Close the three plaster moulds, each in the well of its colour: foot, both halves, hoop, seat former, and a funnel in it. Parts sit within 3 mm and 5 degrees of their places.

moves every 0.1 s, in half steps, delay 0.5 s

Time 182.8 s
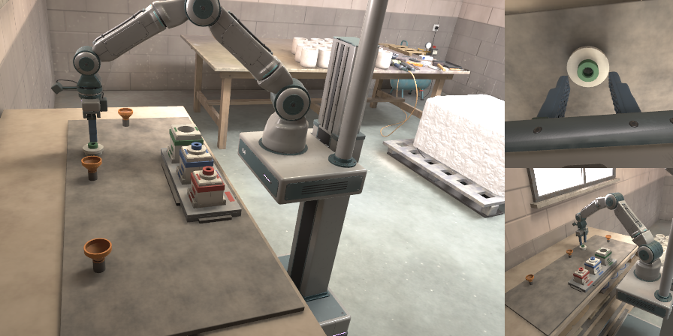C527 R393639548500600500465500594047e468539567

R498530496500500497500
R498530499
R500522500
R500514500
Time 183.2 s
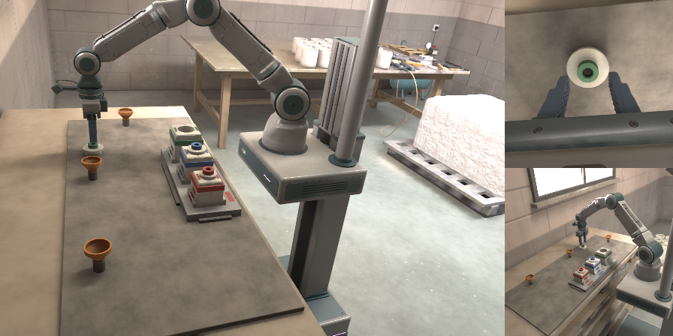C527 R393640548500600500465500594047e468539567

R500506500
hold
hold
R500498500500500500470
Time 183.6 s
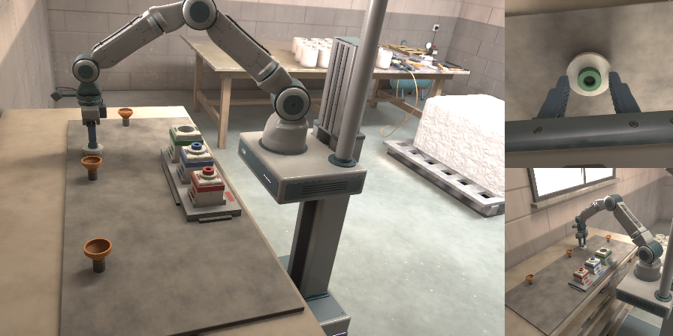C527 R393645548501600500465500594047e466542566

hold
hold
hold
hold
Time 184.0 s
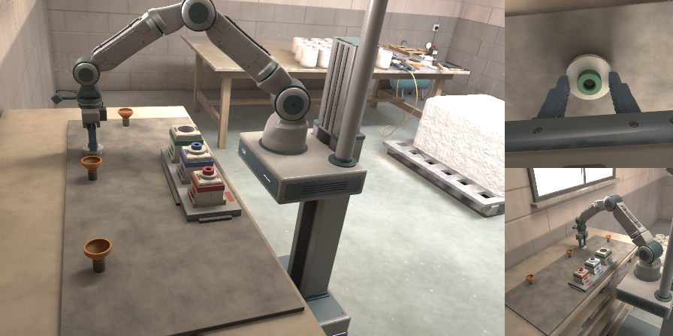C527 R393646548501600500465500594047e465543566

hold
R504490501
R512474502
R536446500
R563422501500502500500
R595404499
R620402501
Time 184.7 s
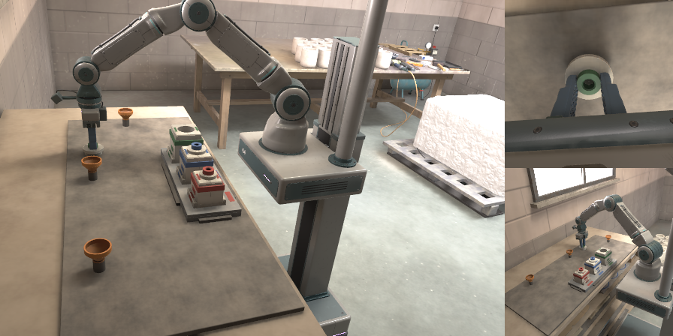C527 R393646548501600500465500594027e465543566

R632404501
R637412502
R637436502501502498500
R637464502
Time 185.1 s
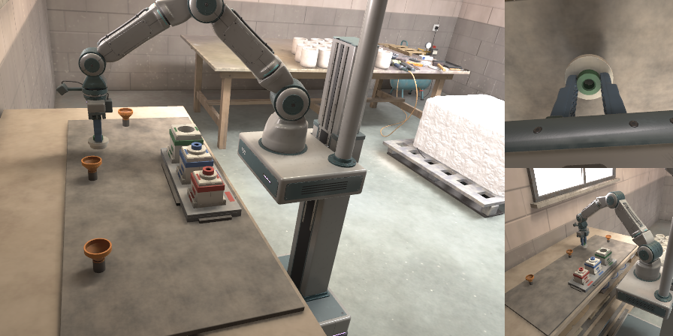C527 R401634548501600500466500594027e478530567

R637484502
R632496501
R612504500
R587510500
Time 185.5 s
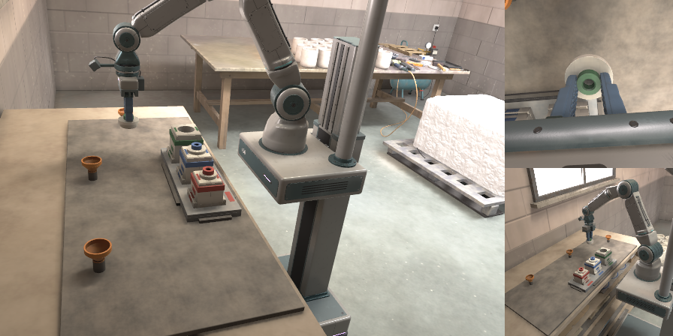C527 R427616548500600500466500594027e504513569

R550514501
R523514500
R506508499
hold
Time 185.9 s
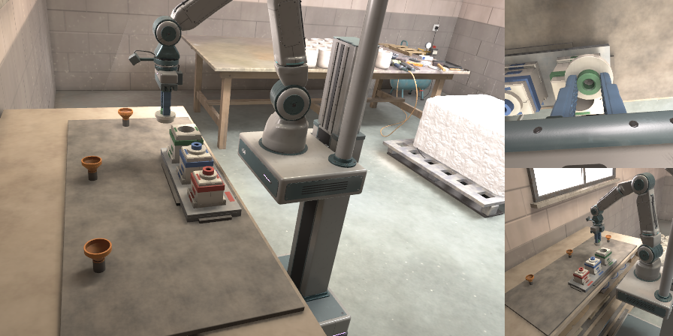C527 R451613548500600501467499594027e522508571

hold
R500504500
R500510500497500500500
R501516498
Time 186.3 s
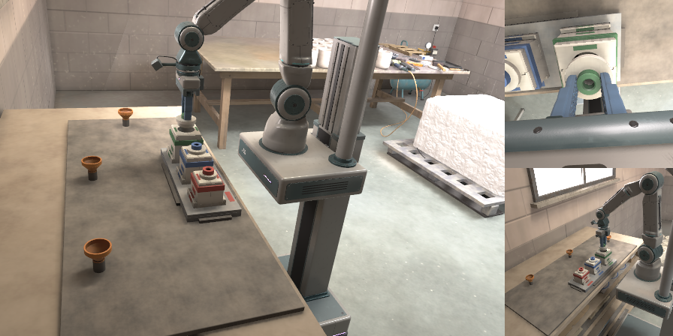C527 R463616548501600501467500594027e530506571

R502516501
R500516500
R500512500
R500510500
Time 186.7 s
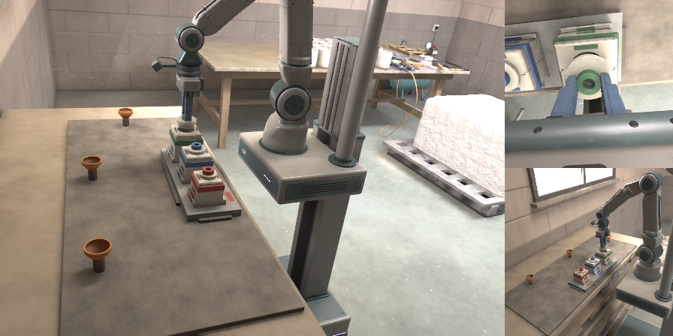C527 R463616548501600501467500594027e530506571

R500510500
R500510500
R500508500
R500504500
